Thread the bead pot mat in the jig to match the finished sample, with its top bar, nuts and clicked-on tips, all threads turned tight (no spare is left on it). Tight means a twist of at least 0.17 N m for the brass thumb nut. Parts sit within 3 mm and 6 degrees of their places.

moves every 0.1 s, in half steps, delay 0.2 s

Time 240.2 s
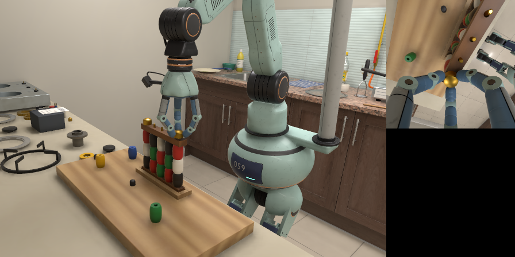C518 R492560429500600500581500559022t500481647i517510647m484509648e540463491

R500502500500606500500i487494494m511492494
R500502500500608500500t500510495i486493493m512492493
R500502500500610500500t500512495i484492492m514491492
R501502498502610501500m514490492
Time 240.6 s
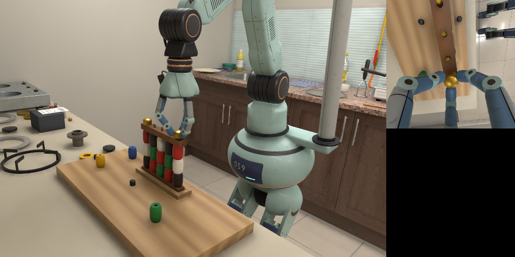C518 R492561429500600500600500496020t500482646i516509646m485509646e540463491

R501500498503608500500
R501500498501610498500t500512494
R500502500500608500500
R500502500500608500500
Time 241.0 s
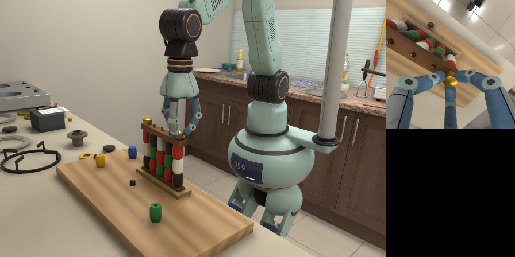C518 R492561429500600500565500424019t500482646i516508646m485508646e540463491

R501500498500608500500
R501500498500608500500
R501500498500610500500
R501500498500608500500
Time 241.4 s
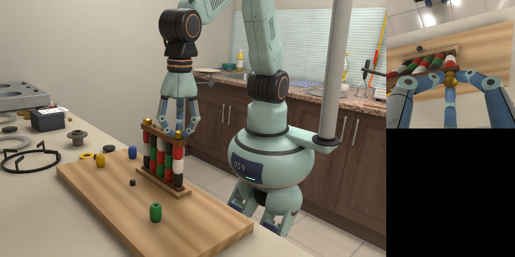C518 R492561429500600500488500401019t500482646i516508646m485508646e540463491

R501500498500606500500
R501500498500608500500
R501500498500610500500
R501500498500610500500
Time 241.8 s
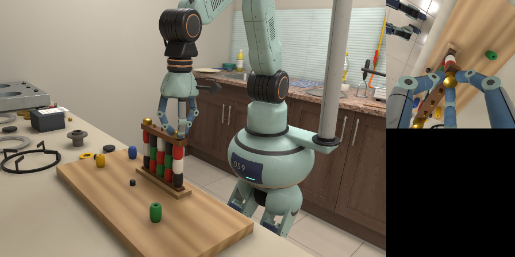C518 R492561429500600500419500441019t500482646i515509646m485508646e540463491

R501500498500608500500
R501500498500608500500
R501500498500610500500
R501500498500608500500
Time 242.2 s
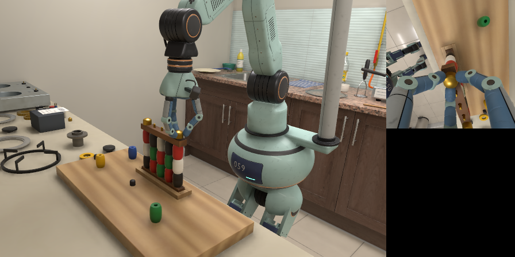C518 R492561429500600500402500519019t500482646i515509646m485508646e541463491

R501500498500608500500
R501500498500610500500
R500500500500608500500
R500500500500608500500
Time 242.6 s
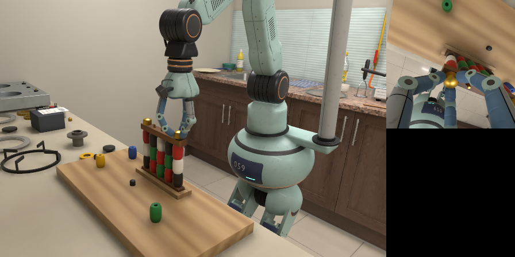C518 R492561429500600500448500585019t500483646i516509646m485509646e541463491

R501500498501610498500
R501500498501600498500
R500500500500564500500
R500500500502522501500
